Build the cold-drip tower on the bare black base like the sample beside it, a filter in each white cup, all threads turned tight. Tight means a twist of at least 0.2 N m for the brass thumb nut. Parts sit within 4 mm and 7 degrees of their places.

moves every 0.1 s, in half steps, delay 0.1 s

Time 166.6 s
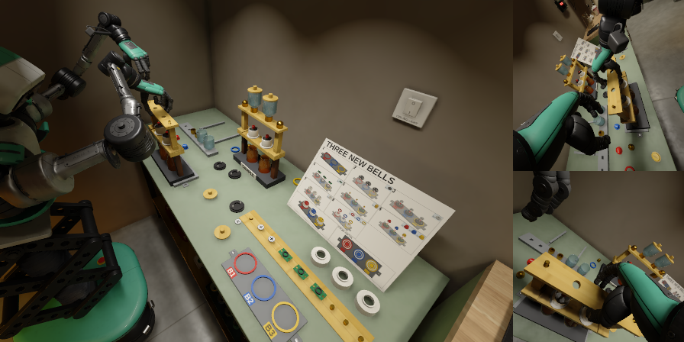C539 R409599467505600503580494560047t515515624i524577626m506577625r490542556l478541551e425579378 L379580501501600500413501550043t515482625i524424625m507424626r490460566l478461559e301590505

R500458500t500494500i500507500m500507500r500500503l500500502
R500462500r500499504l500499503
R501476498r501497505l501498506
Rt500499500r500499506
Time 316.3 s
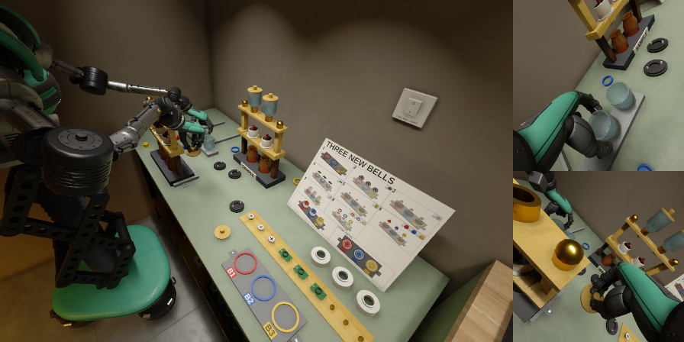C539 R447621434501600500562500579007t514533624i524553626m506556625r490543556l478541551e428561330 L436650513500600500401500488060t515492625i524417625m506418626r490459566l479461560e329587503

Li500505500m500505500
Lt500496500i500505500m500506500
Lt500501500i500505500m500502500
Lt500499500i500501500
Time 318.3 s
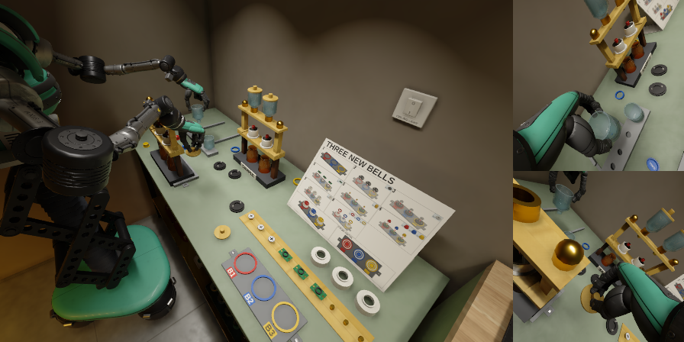C539 R447621434501600500562500579007t514533624i524553626m506556625r490543556l478541551e428561330 L435613511500600501401500488049t515488625i524424625m506424625r490458556l478459551e327578512

L473406464
L466416453e489476517
L458426441
L453430433
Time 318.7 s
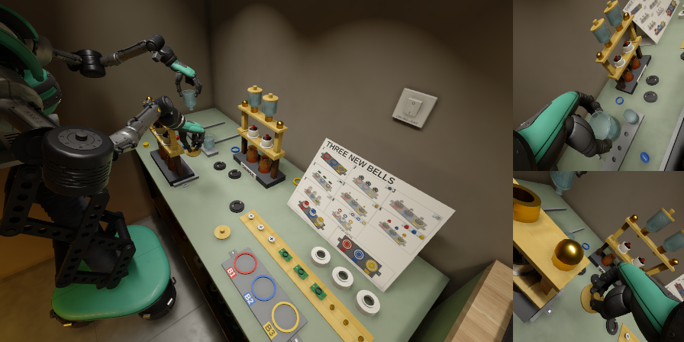C539 R447621434501600500562500579007t514533624i524553626m506556625r490543556l478541551e428561330 L428594503500600501401500488049t515488625i524424625m506424625r489457556l478458550e325573515

L452434430
L452434430
L443440431
L436448433
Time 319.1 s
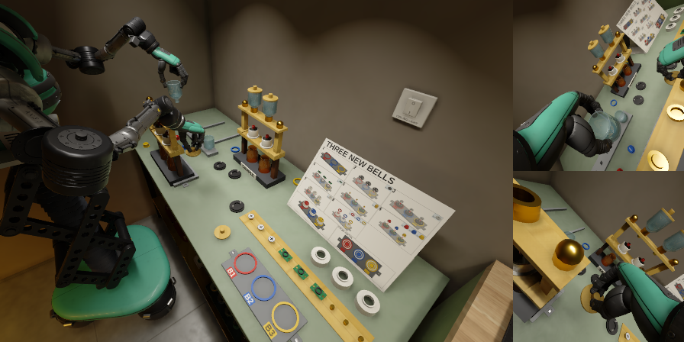C539 R447621434501600500562500579007t514533624i524553626m506556625r490543556l478541551e428561330 L418580488500600501401500488049t515488625i524424625m506424625r489457556l478458550e324570517

L430466441
L432484453
L448502467
L469512480
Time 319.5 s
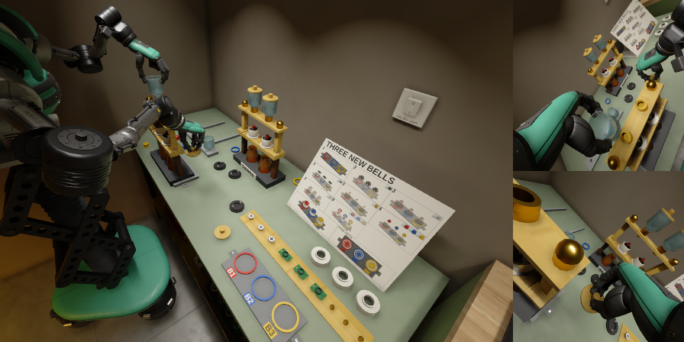C539 R447621434501600500562500579007t514533624i524553626m506556625r490543556l478541551e428561330 L403574477500600501401500488049t515488625i524424625m506424625r489457556l478458550e321569518

L488510491
L497504497
hold
hold
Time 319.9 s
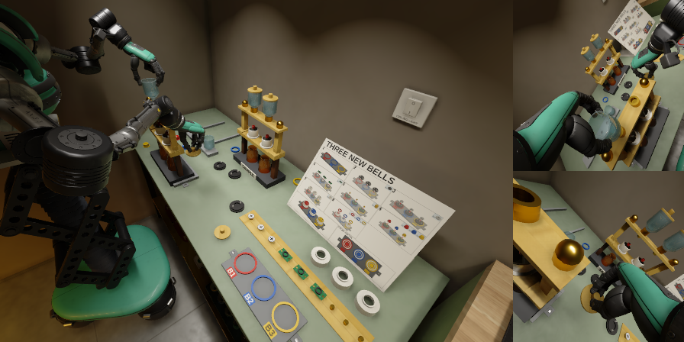C539 R447621434501600500562500579007t514533624i524553626m506556625r490543556l478541551e428561330 L401576476499600501401500488049t515488625i524424625m506424625r489457556l478458550e319570519

L501502498499500502500
L502504494500500504500t500488499
L501504496
hold
L500500500
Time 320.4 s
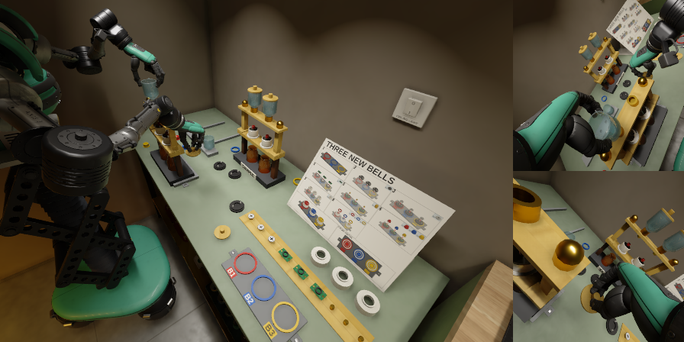C539 R447621434501600500562500579007t514533624i524553626m506556625r490543556l478541551e428561330 L401576475497600501401498488049t515488625i524424625m506424625r489457556l478458550e320570518

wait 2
L500502500
L500506500
L500510500
L498510499
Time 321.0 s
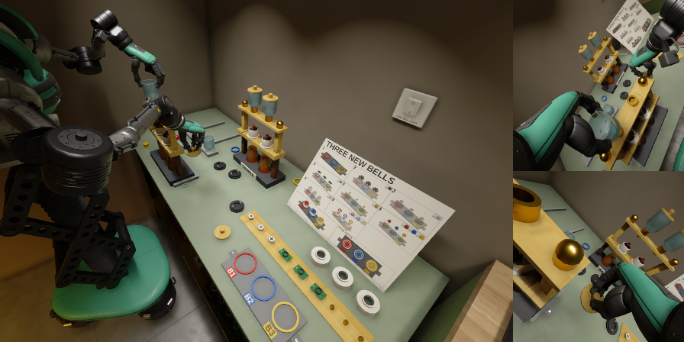C539 R447621434501600500562500579007t514533624i524553626m506556625r490543556l478541551e428561330 L401577475497600501401498488049t515488625i524424625m506424625r489457556l478458550e320570518

L498508499
L500508500
L500508500
L500508500
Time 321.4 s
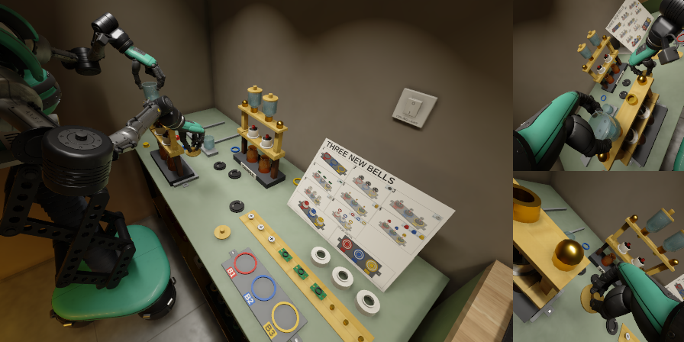C539 R447621434501600500562500579007t514533624i524553626m506556625r490543556l478541551e428561330 L401579475497600501401498488049t515488625i524424625m506424625r489457556l478458550e319571518

L500508500
L498508499
hold
L500500500
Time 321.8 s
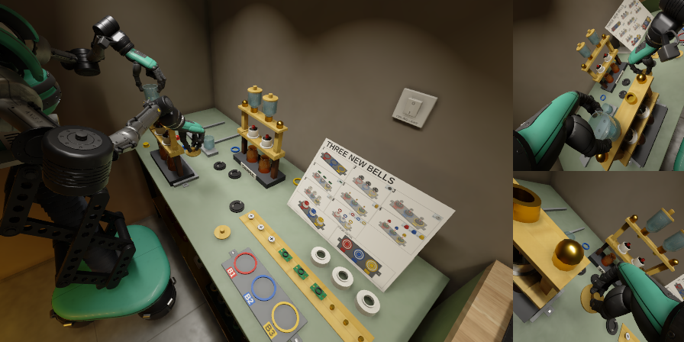C539 R447621434501600500562500579007t514533624i524553626m506556625r490543556l478541551e428561330 L401581475497600501401498488049t515488625i524424625m506424625r489457556l478458550e318572518

hold
hold
hold
hold
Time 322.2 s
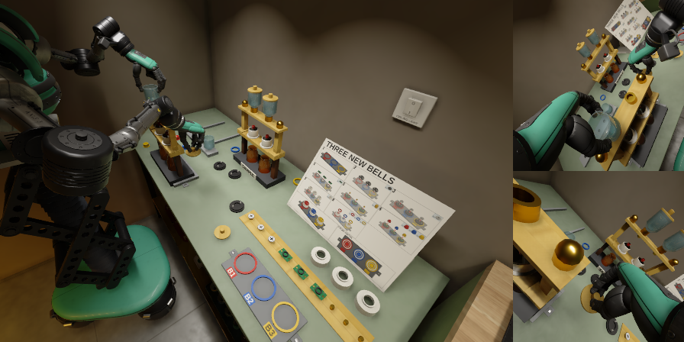C539 R447621434501600500562500579007t514533624i524553626m506556625r490543556l478541551e428561330 L401582475497600501401498488049t515488625i524424625m506424625r489457556l478458550e318572518

hold
L500500500500502500500t500492499i500504499m500504499
Lt500498500i500501500m500501500
Lt500501500i500499500m500499500
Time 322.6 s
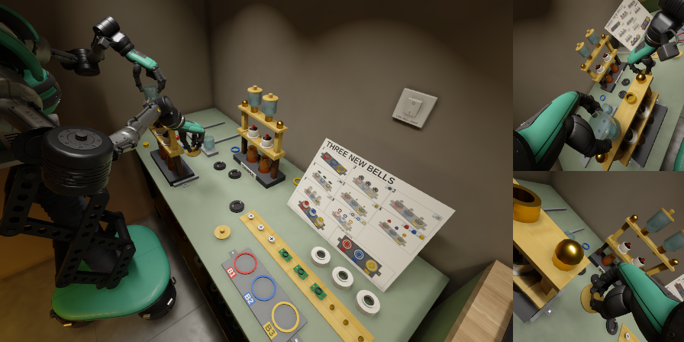C539 R447621434501600500562500579007t514533624i524553626m506556625r490543556l478541551e428561330 L401582475497600501401498489050t515489625i524425625m506424625r489457556l478458550e318572518

L498496499t500501500i500498500m500498500
L498484499t500502500i500498500m500498500
L500466500t500502500i500497500m500497500
L510454502t500506500i500491500m500491500r500501502l500501501
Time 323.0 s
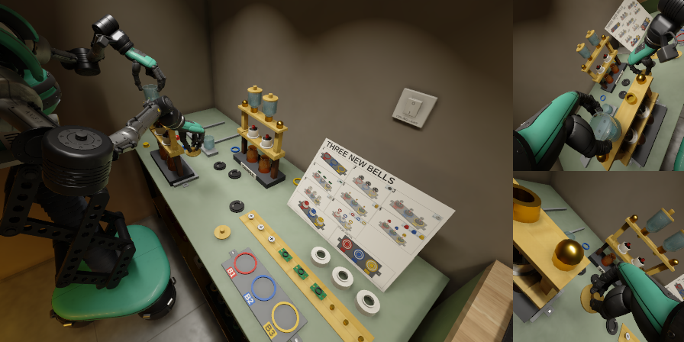C539 R447621434501600500562500579007t514533624i524553626m506556625r490543556l478541551e428561330 L401579475497600501401498489054t515491625i524422625m506422626r489457556l478458550e318572518

L523450502t500501500i500495500m500495500r500502506l501502505
L547460505498502499500t500505500i500492500m500492500l500501504
L571476510i500494500m500494500r501502504l501502504
L587498524496504499500t500503500r500500505l501501504
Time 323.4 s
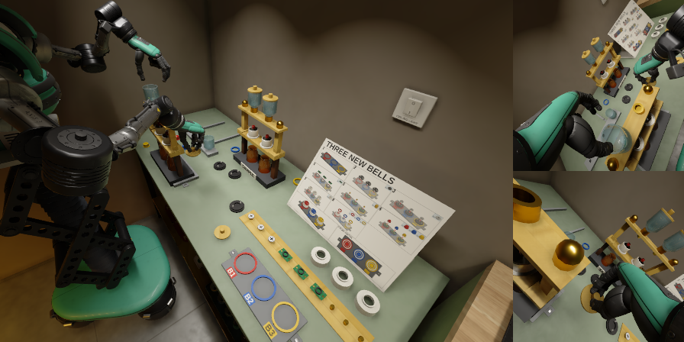C539 R447621434501600500562500579007t514533624i524553626m506556625r490543556l478541551e428561330 L408570476498600500401498490066t515495625i524414625m506414626r490459561l478460555e326568517

L595514538494506498500l501501504
L593526554493508497500
L585536562493508497500
L577550563493508497500r500500501l500500501
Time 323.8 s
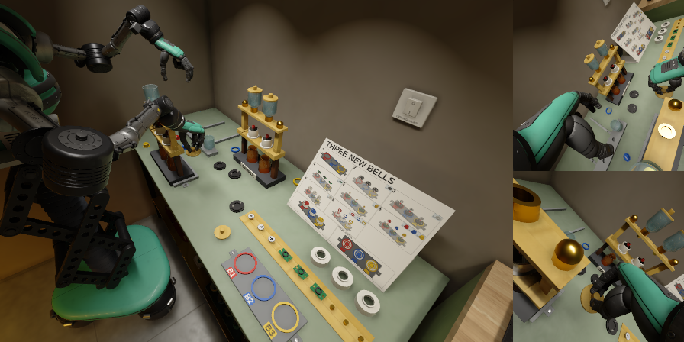C539 R447621434501600500562500579007t514533624i524553626m506556625r490543556l478541551e428561330 L427573484497600496400497494072t515497625i524410625m506410626r490459565l479461559e335566514

L570564559493510495500
L561578549493510497500
L549590536493510497500e511518483
L536600524493510497500e504524484
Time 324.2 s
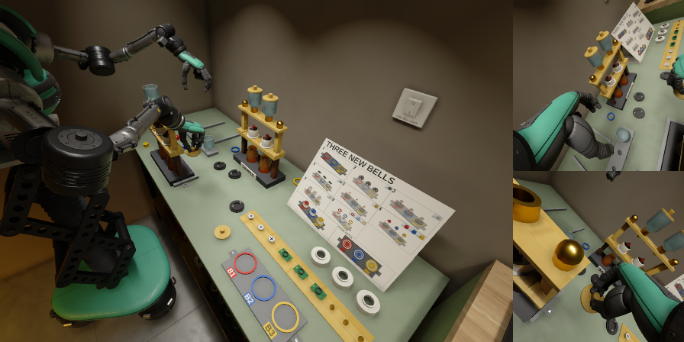C539 R447621434501600500562500579007t514533624i524553626m506556625r490543556l478541551e428561330 L442587495498599489400498502072t515497625i524410625m506410626r490460566l478461559e339568510

L523608517493510497500
L513614511493508497500
L509612510493508497500
L506612507494508500500
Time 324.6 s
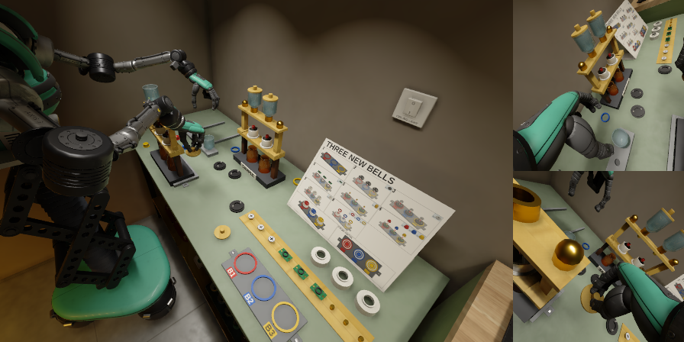C539 R447621434501600500562500579007t514533624i524553626m506556625r490543556l478541551e428561330 L447610498498599484400499509072t515497625i524410625m506410626r490460566l478461559e341574506

L505610504496506500500
L504606501496504499500
L501596503496504499500
L497574501
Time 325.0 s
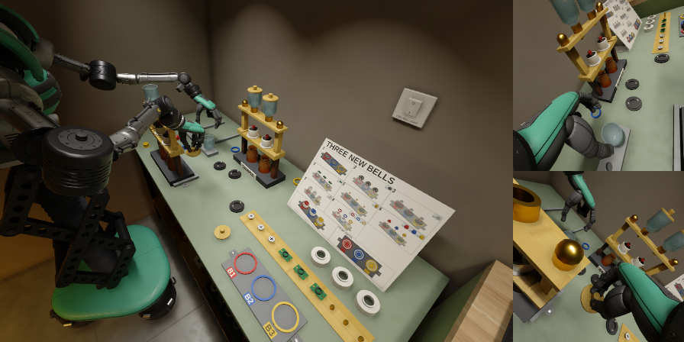C539 R447621434501600500562500579007t514533624i524553626m506556625r490543556l478541551e428561330 L448632499497598479401500514072t515497625i524410625m506410626r490460566l478461559e343579500

L498550499
L500526500
hold
hold
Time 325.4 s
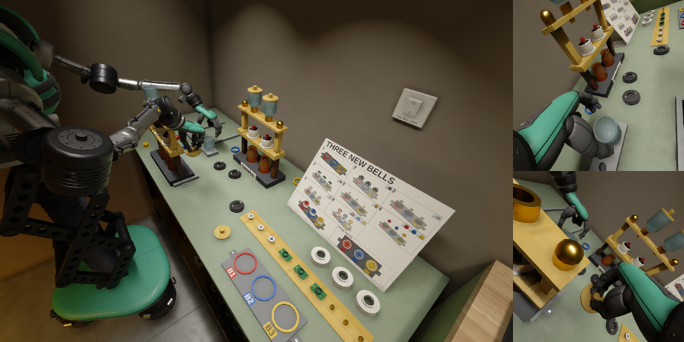C539 R447621434501600500562500579007t514533624i524553626m506556625r490543556l478541551e428561330 L448642499497598479401500515072t515497625i524410625m506410626r490460566l478461559e346581496

hold
L499514497t500498500i500503500m500503500
L499528497t500496500i500506500m500505500
L499534497
L498530499t500496500i500506500m500505500
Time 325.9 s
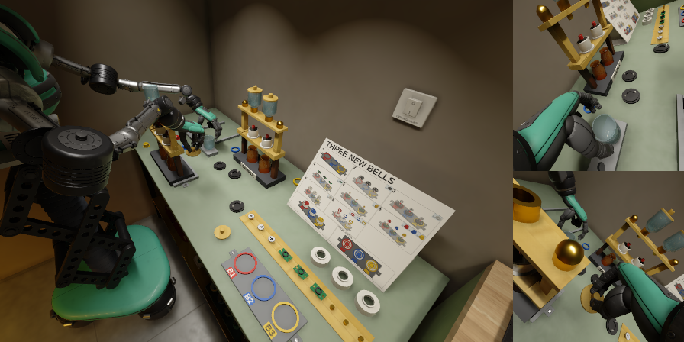C539 R447621434501600500562500579007t514533624i524553626m506556625r490543556l478541551e428561330 L448645499497598479401500515068t515496625i524413625m506412626r490460566l478461559e346581494

L499520497t500496500i500505500m500505500
Lt500496500i500505500m500505500
Lt500496500i500505500m500505500
L499498502t500496500i500505500m500505500
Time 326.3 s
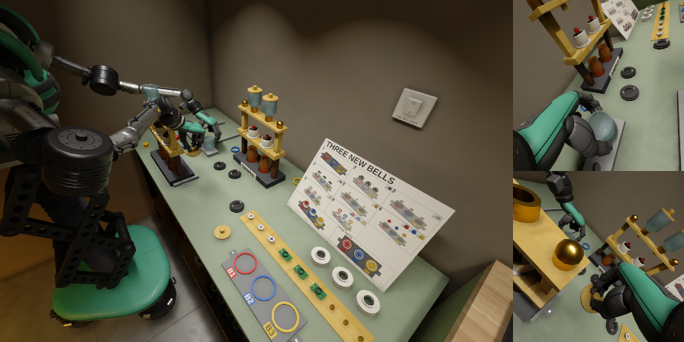C539 R447621434501600500562500579007t514533624i524553626m506556625r490543556l478541551e428561330 L448649498497598479401500515057t515491625i524420625m506418626r490460566l478461559e348582492

Lt500496500i500505500m500506500
Lt500501500i500505500m500506500
Lt500498500i500501500m500501499
Lt500492500i499502500m500502499r500500498l501500499
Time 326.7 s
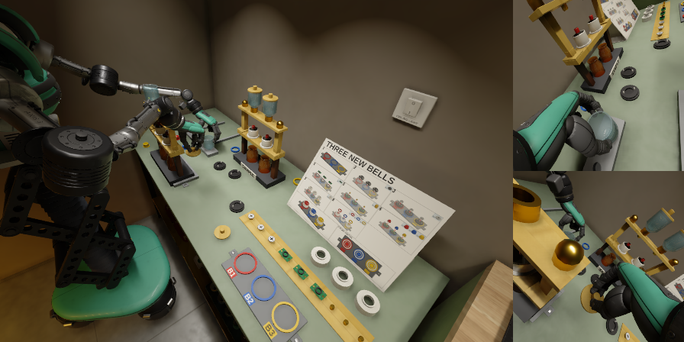C539 R447621434501600500562500579007t514533624i524553626m506556625r490543556l478541551e428561330 L448649498497598479401500515051t515490625i524424625m506423626r490460566l478461559e348582492

Lt501486499i499503500m500503499r500500497l501500497
Lm500505499
Lt501487499i500507499m500507499r500500497l501500497
Lm500508498r500500497l501499497
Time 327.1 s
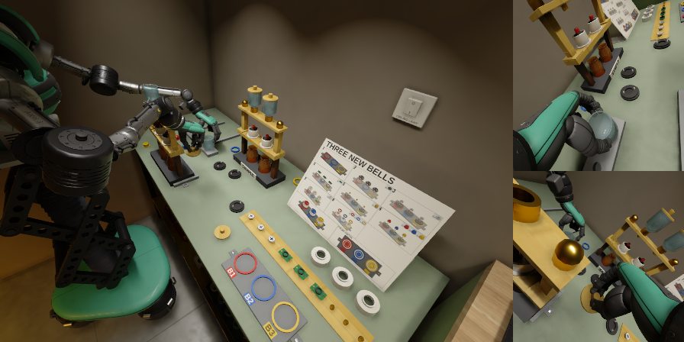C539 R447621434501600500562500579007t514533624i524553626m506556625r490543556l478541551e428561330 L448649498497598479401500515049t515487625i524423626m506422626r490460563l479461557e348582493

L500496500
L500484500t500487498i499507499r500500497l500500498
L500466500l500500498
L500438500r500499497l500500498
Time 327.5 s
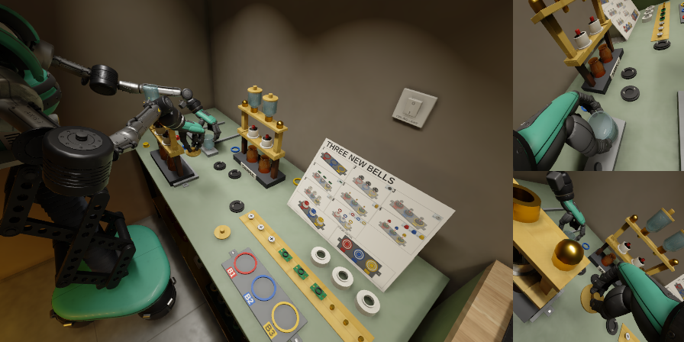C539 R447621434501600500562500579007t514533624i524553626m506556625r490543556l478541551e428561330 L448647498497598479401500514049t515488625i524425626m506423625r490460560l479461554e347582493

L500416500e478486535
L499400497
L496394494r500499498l500499499
L493392491
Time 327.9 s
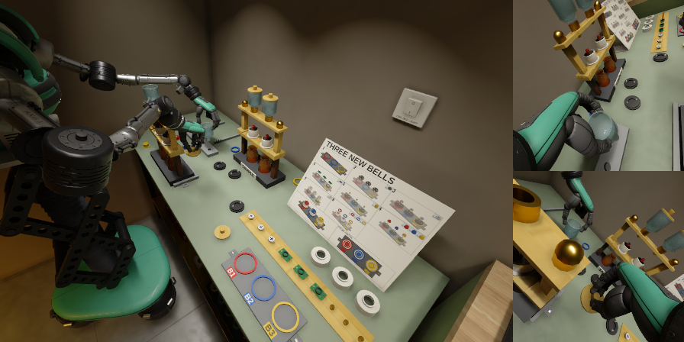C539 R447621434501600500562500579007t514533624i524553626m506556625r490543556l478541551e428561330 L448629498497598479401500515049t515488624i524425626m506423625r490459558l479460552e343580500

L490392486
L488394481
L483396472r500499499l500499499
L474406460
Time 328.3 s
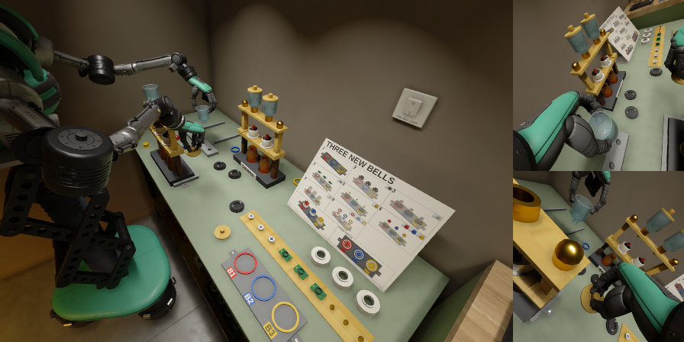C539 R447621434501600500562500579007t514533624i524553626m506556625r490543556l478541551e428561330 L445607495497598480401500514049t515488624i524425626m506423625r490458556l478459551e340575505

L468416449
L461426438e485488518
L456432430
L456436423
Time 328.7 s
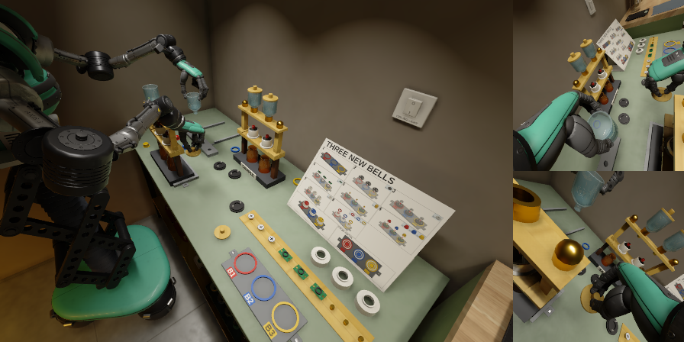C539 R447621434501600500562500579007t514533624i524553626m506556625r490543556l478541551e428561330 L438589483497598480401500514049t515488624i524425626m506423625r490457556l478458550e337573509

L457436422
L453440422
L445448426
L438466433
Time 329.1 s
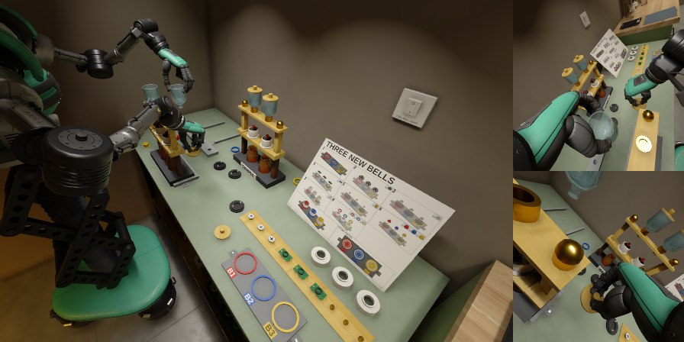C539 R447621434501600500562500579007t514533624i524553626m506556625r490543556l478541551e428561330 L427577467497598480401500514049t515488624i524425626m506423625r490457556l478458550e337571510

L435484445
L450502464
L472512479
L489512489
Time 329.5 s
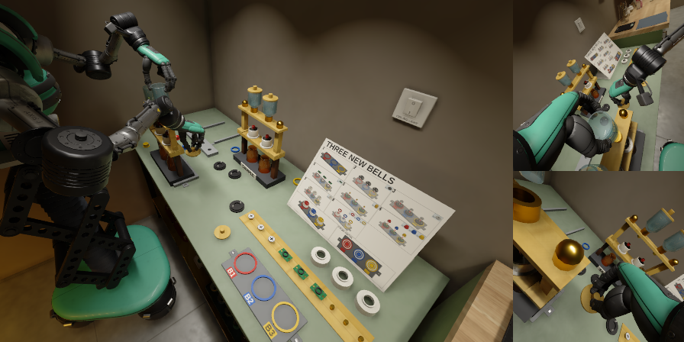C539 R447621434501600500562500579007t514533624i524553626m506556625r490543556l478541551e428561330 L416574457497598480401500514049t515488624i524425626m506423625r490457556l478458550e334573511

L497504497
hold
hold
L501502498
L501504496499502502500
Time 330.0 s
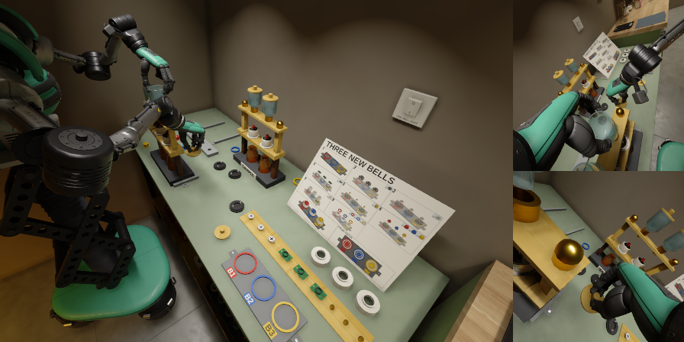C539 R447621434501600500562500579007t514533624i524553626m506556625r490543556l478541551e428561330 L415575457497598480401500514049t515488624i524425626m506423625r490457556l478458550e333574511

hold
L501500498500500500500
hold
hold
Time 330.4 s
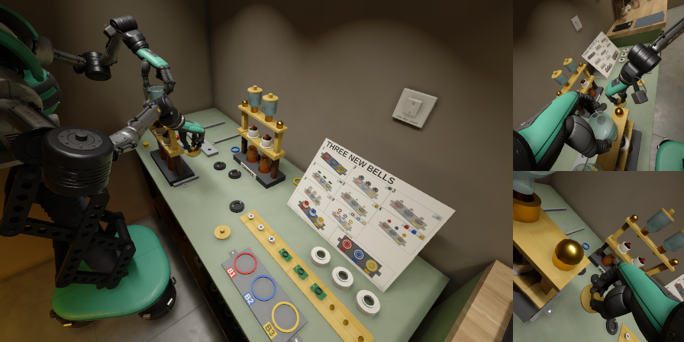C539 R447621434501600500562500579007t514533624i524553626m506556625r490543556l478541551e428561330 L415576456496598480401499515049t515488624i524425626m506423625r490457556l478458550e333574511

hold
L498502499
L499506497
L501510498
